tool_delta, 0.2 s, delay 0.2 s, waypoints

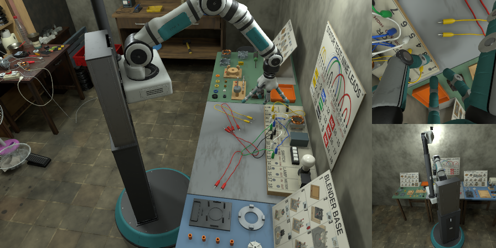R 349 878 1178, -4 100 8, 4 -8 100, 36, tips 0 -26 147, 113 -36 129, 16 21 147, -16 21 147, -111 -36 131. Base. Camera 1017, -5 66 75, 100 7 0

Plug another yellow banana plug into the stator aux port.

R518500506504496471499t500500500i500500500m500500500r500500500l498499498 B500500500
